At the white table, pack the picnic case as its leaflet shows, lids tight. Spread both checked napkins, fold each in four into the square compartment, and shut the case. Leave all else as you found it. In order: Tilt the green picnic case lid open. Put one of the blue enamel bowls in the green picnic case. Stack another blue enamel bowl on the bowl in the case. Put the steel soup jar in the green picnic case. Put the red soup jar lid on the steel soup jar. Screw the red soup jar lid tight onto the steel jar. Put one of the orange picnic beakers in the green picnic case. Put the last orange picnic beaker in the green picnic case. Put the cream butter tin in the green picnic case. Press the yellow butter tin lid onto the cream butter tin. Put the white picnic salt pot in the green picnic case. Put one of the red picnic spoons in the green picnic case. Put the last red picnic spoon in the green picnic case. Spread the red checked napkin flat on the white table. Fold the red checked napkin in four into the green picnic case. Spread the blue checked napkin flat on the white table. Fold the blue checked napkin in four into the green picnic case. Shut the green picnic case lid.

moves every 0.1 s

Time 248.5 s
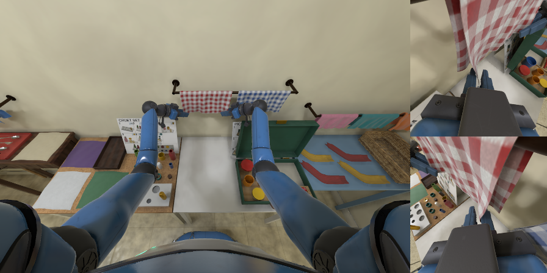C551 R525646414432557546556500583015e558629302 L470646413567558547558500419015e439631300 E500550

hold
hold
hold
hold
hold
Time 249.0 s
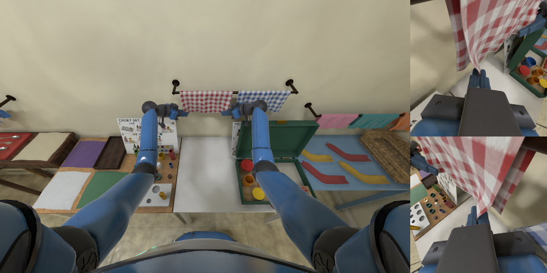C551 R525646414432557546556500583006e558629302 L470646413567557548558500419005e439631300 E500550

hold
hold
hold
hold
hold
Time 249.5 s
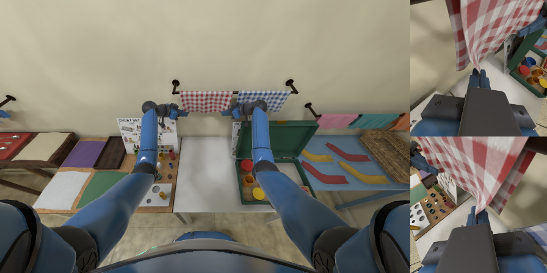C551 R525646414432557546556500583006e558629302 L470646413567557548558500419005e439631300 E500550

hold
hold
hold
hold
hold
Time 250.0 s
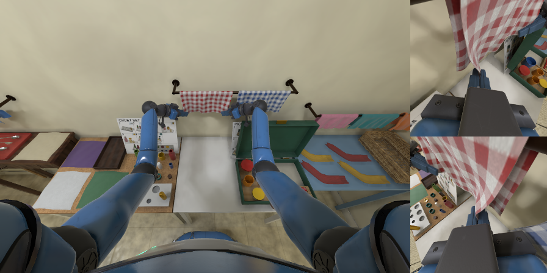C551 R525646414432557546556500583006e558629302 L470646413567557548558500419005e439631300 E500550

hold
hold
hold
hold
hold
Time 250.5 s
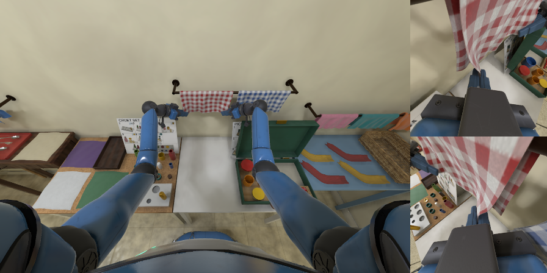C551 R525646414432557546556500583006e558629302 L470646413567557548558500419005e439631300 E500550

hold
hold
hold
hold
hold
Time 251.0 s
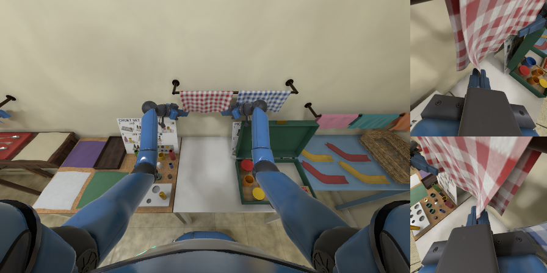C551 R525646414432557546556500583006e558629302 L470646413567557548558500419005e439631300 E500550

hold
hold
hold
hold
hold
